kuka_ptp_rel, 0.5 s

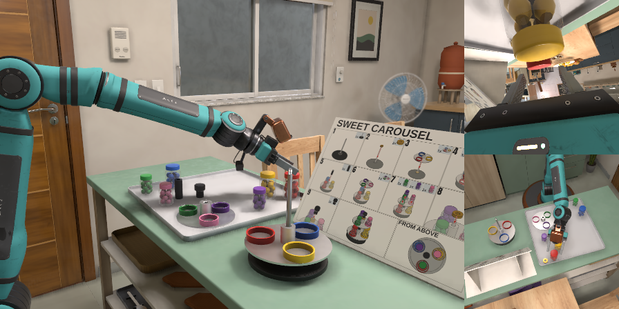R joints -1 6 104 -51 21 60, 882 -46 101, 81 -26 -53, 31 95 0, 66. Camera 328 -1010 400, 34 91 -23, 94 -35 0

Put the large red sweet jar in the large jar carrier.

PTP_REL {A1 -0.11, A2 0.28, A3 0.59, A4 -2.41, A5 -0.17, A6 2.15}
